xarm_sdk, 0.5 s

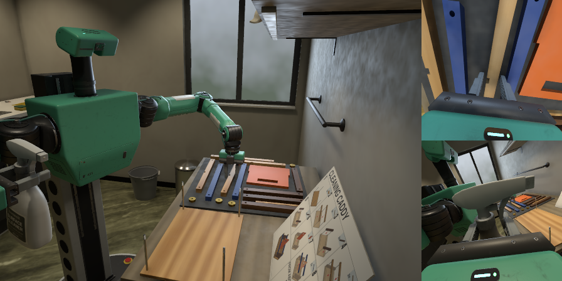R 310 -320 313, -12 99 -1, 98 12 -17, 51. L 414 446 24, 0 0 -100, 96 30 0, 37. Base. Camera 967 -592 581, -51 80 -31, 84 54 0
right.set_servo_cartesian([310.5, -320.3, 313.4, -92.7, -80.4, 9.5])
right.set_gripper_position(394)
left.set_servo_cartesian([414.4, 446.2, 23.6, 180.0, -0.2, 107.2])
left.set_gripper_position(285)
base.move(0.0, 0.0, 0.0)

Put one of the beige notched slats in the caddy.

right.set_servo_cartesian([310.3, -320.2, 314.0, -92.7, -80.2, 9.5])
right.set_gripper_position(356)
left.set_servo_cartesian([413.9, 445.9, 29.9, 179.9, -0.1, 107.2])
left.set_gripper_position(0)
base.move(0.1, -0.2, 0.0)
